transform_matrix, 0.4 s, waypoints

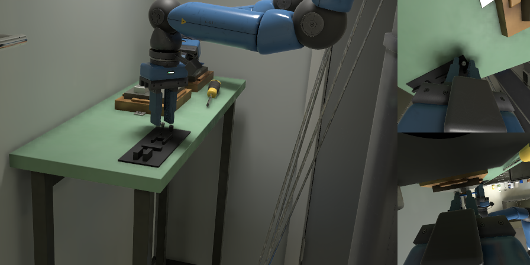R 438 -215 66, 18 85 -50, -98 20 0, 15. L 421 74 27, 0 0 -100, -77 -64 0, 24. Base. Camera 275 1188 376, 5 -95 -32, -99 -8 6
right matrix: -0.102 -0.979 0.177 0.438 -0.491 0.204 0.847 -0.215 -0.865 -0.001 -0.501 0.066; gripper: 0.015
left matrix: 0.644 -0.765 -0.002 0.421 -0.765 -0.644 -0.002 0.074 0.000 0.003 -1.000 0.027; gripper: 0.024
base: 0.000 0.000 0.000

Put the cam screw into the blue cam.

right matrix: -0.102 -0.979 0.178 0.439 -0.491 0.205 0.847 -0.215 -0.865 -0.001 -0.501 0.066; gripper: 0.010
left matrix: 0.639 -0.769 -0.002 0.421 -0.769 -0.639 -0.002 0.074 0.000 0.003 -1.000 0.025; gripper: 0.000
